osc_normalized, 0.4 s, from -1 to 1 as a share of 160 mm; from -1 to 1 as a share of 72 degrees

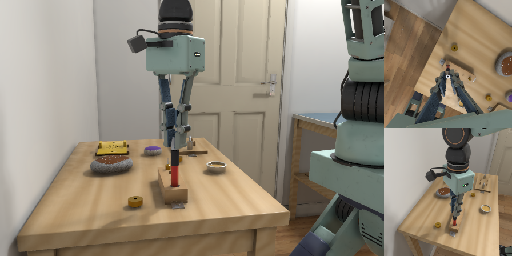R 502 -23 968, 1 1 -100, 58 -81 0, 13. Base. Camera 679 531 1091, -35 -92 -18, -93 36 1

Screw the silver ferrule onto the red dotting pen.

[0.000, 0.000, 0.000, 0.000, 0.000, -0.005, 0.63, 0.000, 0.000, 0.000]
